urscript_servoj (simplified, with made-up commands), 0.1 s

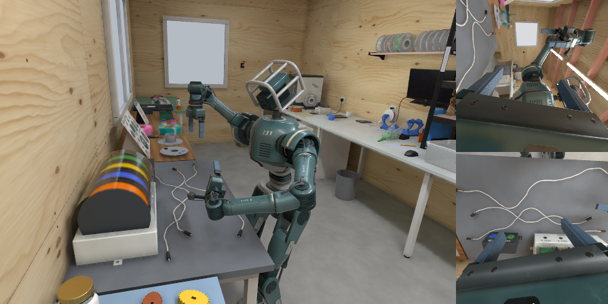R joints 136 38 -104 101 -52 98 -118, 388 -150 328, 0 0 -100, 0 100 0, 110. L joints 72 49 -86 82 2 82 -25, 432 112 212, -39 -90 18, -13 25 96, 110. Torso joints 441. Base. Camera 916 1055 664, -48 -82 -31, -87 50 3
right: servoj([2.3677, 0.6550, -1.8166, 1.7603, -0.9145, 1.7125, -2.0677])
right: rq_move(0)
left: servoj([1.2601, 0.8494, -1.5039, 1.4373, 0.0375, 1.4264, -0.4443])
left: rq_move(0)
set_torso([0.441])
set_base([0.000, 0.000, 0.0000])

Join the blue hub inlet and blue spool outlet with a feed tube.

right: servoj([2.3681, 0.6552, -1.8161, 1.7596, -0.9136, 1.7135, -2.0679])
left: servoj([1.4223, 0.7347, -1.5651, 1.3922, -0.1960, 1.4306, -0.5102])
